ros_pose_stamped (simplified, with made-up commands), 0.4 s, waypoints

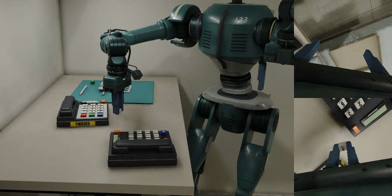R 510 -184 102, -1 0 -100, 97 23 -1, 19. L 397 309 238, 0 0 -100, 0 100 0, 110. Base. Camera 1300 541 497, -75 -58 -32, -61 79 1
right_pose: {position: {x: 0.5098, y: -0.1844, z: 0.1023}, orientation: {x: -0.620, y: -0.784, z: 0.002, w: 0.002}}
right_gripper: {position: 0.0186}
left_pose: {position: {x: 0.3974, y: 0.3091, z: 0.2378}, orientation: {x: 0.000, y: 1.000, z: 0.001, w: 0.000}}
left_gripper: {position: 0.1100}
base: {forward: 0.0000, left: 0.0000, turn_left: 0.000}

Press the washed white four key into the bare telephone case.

right_pose: {position: {x: 0.5463, y: -0.0778, z: 0.0955}, orientation: {x: -0.446, y: -0.895, z: 0.000, w: 0.001}}
right_gripper: {position: 0.0000}
left_pose: {position: {x: 0.3974, y: 0.3093, z: 0.2376}, orientation: {x: 0.000, y: 1.000, z: 0.000, w: 0.000}}
base: {forward: -0.0001, left: -0.0001, turn_left: 0.000}
